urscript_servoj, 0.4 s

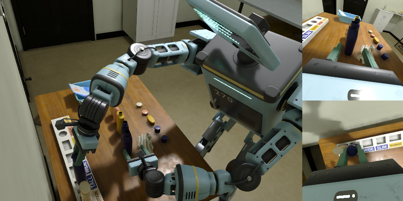R joints 132 14 -110 46 94 -69 47, 758 -192 884, 35 -8 -93, -24 -97 -1, 28. L joints 85 -3 -57 49 117 -68 92, 524 -166 774, -33 -91 -24, -94 34 0, 64. Torso joints 322. Base. Camera 989 350 1598, -56 -54 -62, -73 68 7
servoj([2.3105, 0.2413, -1.9150, 0.8064, 1.6406, -1.2065, 0.8274]) # right
rq_move(191) # right
servoj([1.4866, -0.0443, -0.9975, 0.8528, 2.0429, -1.1884, 1.6075]) # left
rq_move(107) # left
set_torso([0.322])
set_base([0.000, 0.000, 0.0000])

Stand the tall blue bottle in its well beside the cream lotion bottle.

servoj([2.2914, 0.2431, -1.9160, 0.8115, 1.6263, -1.1889, 0.8379]) # right
rq_move(255) # right
